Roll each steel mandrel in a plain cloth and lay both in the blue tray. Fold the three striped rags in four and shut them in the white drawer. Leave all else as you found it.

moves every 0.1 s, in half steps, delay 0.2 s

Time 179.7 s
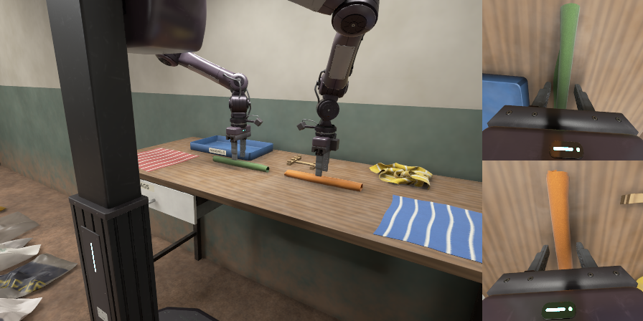C517 R571580476500600500555500583054e563463418 L499580522500600500444500417046e433477528

R496518499 L496518499
R496514499 L496514499
R496508499 L496510499
R498504499 L496504499
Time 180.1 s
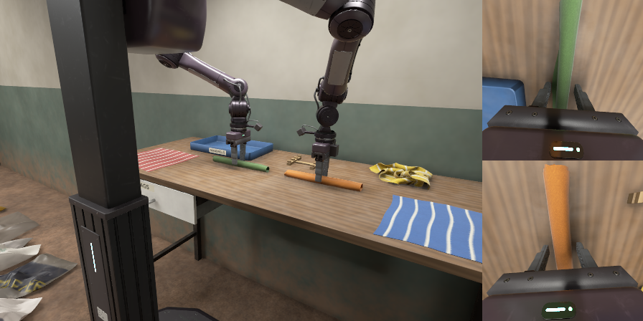C517 R571585475500600500555500583054e562466420 L499585522500600500444500417046e434478526

R498500499
hold
hold
hold
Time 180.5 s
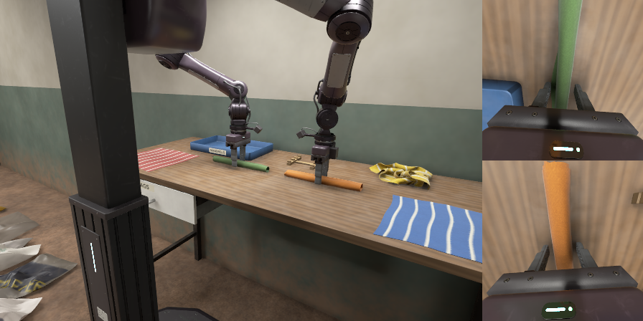C517 R571586475500600500555500583054e562466420 L499586522500600500444500417046e434479526

hold
R496496500
L496498500
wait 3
R498498499500500500460 L496498499500500500460
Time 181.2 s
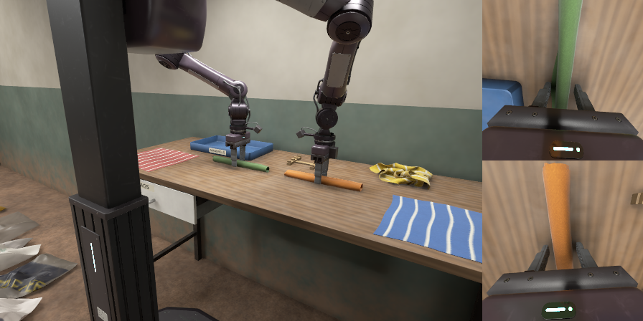C517 R571586475500600500555500583054e562466420 L499586522500600500444500417046e434479526

R498498499500500500460 L496498499500500500460
R496498499500500500460 L498498499500500500460
R496496499500500500460
R496496499501500498464 L496498499500500500463
hold
R496498499500500500500
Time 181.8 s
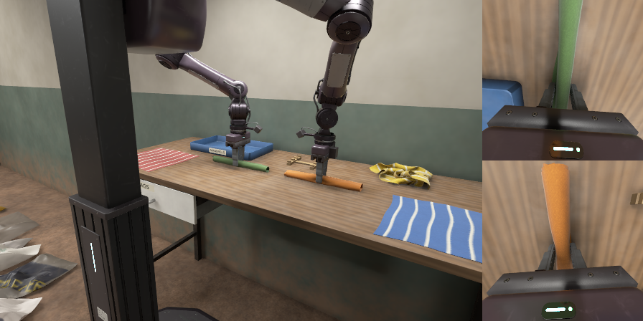C517 R571586475500600500555500583025e562466420 L499586522500600500444500417025e434479526

hold
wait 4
R498494499 L497494501
R498490499 L497490501
R499484502 L499482502
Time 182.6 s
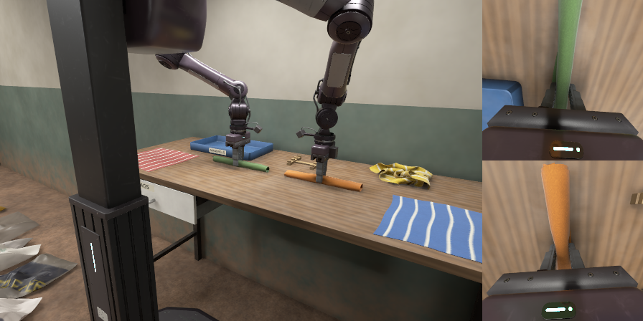C517 R571586475500600500555500583025e562466420 L499586522500600500444500417025e434479526

R499476504 L499474502
R497470503 L499470502
R496468500 L499466502
R494460498 L499462502
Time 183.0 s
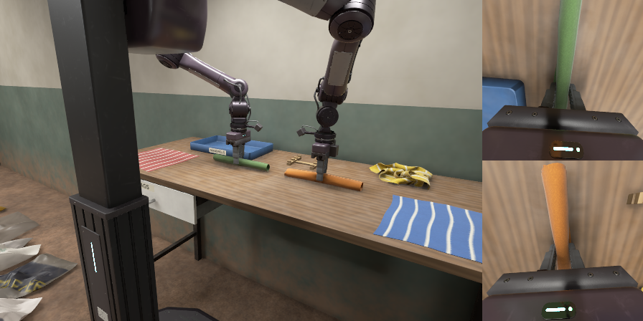C517 R571583476500600500555500583024e562464419 L499583523500600500444500417025e433477528

R491456494 L502460507
R487454490 L505456510e509476510
R484452487 L506452511e509474510
R482452486 L506452513e507476509
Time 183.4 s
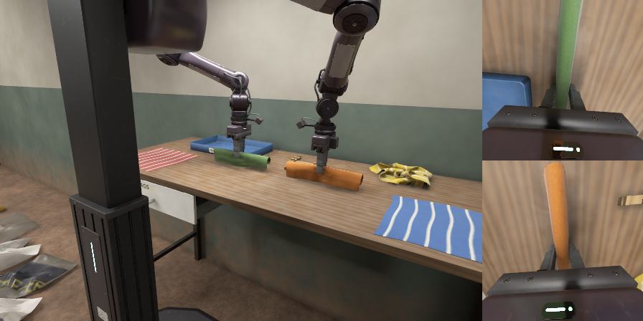C517 R570576475500600500555500583024e564460414 L500576524500600500444500417025e433473531

R482456486 L503456510e508480507
R487466490 L502466507e507486503
R490476494 L500476504e508490501
L499486504e507494498
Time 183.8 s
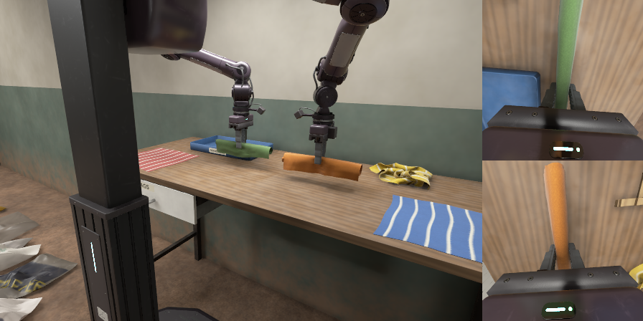C517 R567567473500600500555500583024e565457409 L502567526500600500444500417025e433469533

R496492499 Le506498496
hold
hold
hold
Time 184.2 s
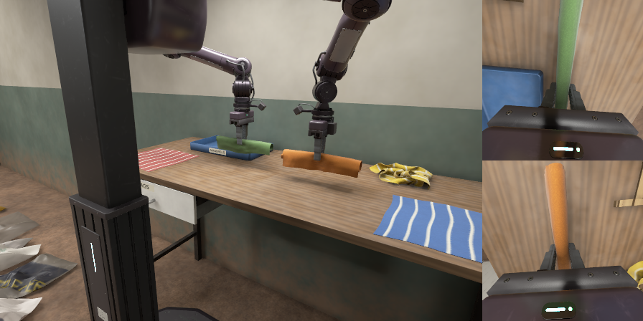C517 R567565472500600500555500583024e565456409 L502565527500600500444500417025e433469533

hold
L494494498
R494494498
hold
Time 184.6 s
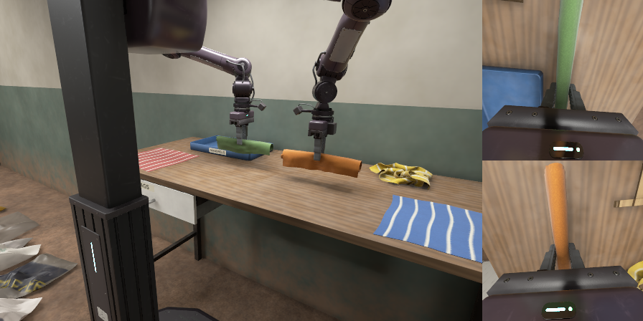C517 R567565472500600500555500583024e565456409 L502565527500600500444500417025e433469533

R496494499
hold
hold
hold
